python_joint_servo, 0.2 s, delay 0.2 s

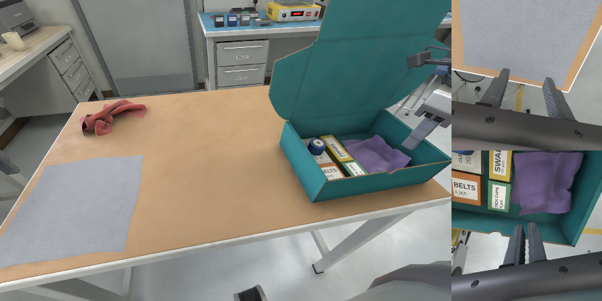R joints 119 104 -102 115 92 -108 -4, 278 -475 124, 0 1 -100, 28 -96 -1, 7. L joints 108 63 -104 107 98 -90 -54, 422 300 112, 0 0 -100, -99 12 0, 50. Torso joints 319. Base. Head -17 46. Camera 117 -24 393, 67 -21 -72, -30 -96 0
right.servo_j([2.078, 1.810, -1.775, 2.009, 1.600, -1.884, -0.068])
right.gripper.move(0.007)
left.servo_j([1.892, 1.104, -1.809, 1.860, 1.718, -1.577, -0.949])
left.gripper.move(0.050)
torso.move(0.319)
base.move(0.000, 0.000, 0.000)
head.move(-0.300, 0.801)

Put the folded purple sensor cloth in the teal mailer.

right.servo_j([2.038, 1.844, -1.776, 2.027, 1.584, -1.851, 0.182])
right.gripper.move(0.000)
